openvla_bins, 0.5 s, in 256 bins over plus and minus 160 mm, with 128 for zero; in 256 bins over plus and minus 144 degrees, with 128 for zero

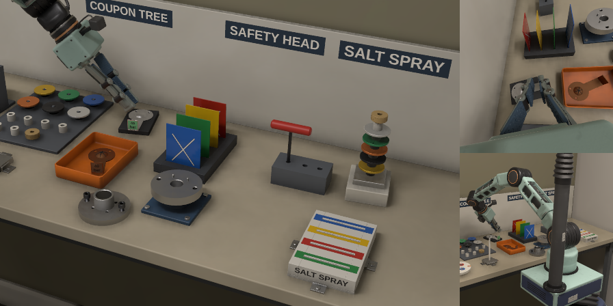R -221 -115 1510, 61 72 33, -15 51 -85, 14. Base. Camera 775, 3 -86 -52

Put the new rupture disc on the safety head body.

130 138 131 128 128 128 41 128 128 128
